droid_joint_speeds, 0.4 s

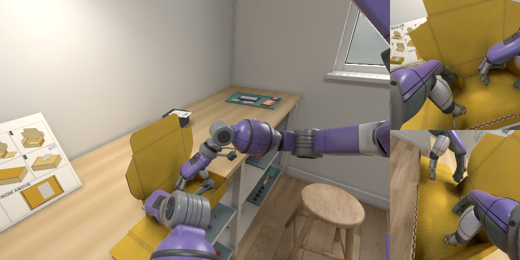R joints 83 29 -51 90 63 -68 -13, 574 -48 17, 0 0 -100, 55 84 0, 57, tips 15 9 124, 24 82 125, 7 81 125, -10 41 64. L joints 66 36 -43 117 23 -72 66, 559 82 46, 17 -34 -92, -98 -11 -15, 66, tips 15 -7 124, 21 -89 125, 4 -88 125, -12 -89 122. Torso joints 356. Base. Camera 231 350 516, 56 -69 -45, -79 -62 -4

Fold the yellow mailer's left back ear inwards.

[0.00, 0.00, 0.00, 0.00, 0.00, 0.00, 0.00, 0.42, 0.000, 0.000, 0.000, 0.000, 0.000, 0.000, 0.000, 0.000, 0.000, 0.000, 0.000, 0.000, 0.16, -0.13, -0.01, -0.02, -0.05, -0.20, -0.04, 0.27, 0.000, 0.000, 0.000, -0.001, 0.000, 0.000, 0.000, 0.000, 0.000, 0.000, 0.000, 0.000, 0.000, 0.000, 0.000, 0.000]
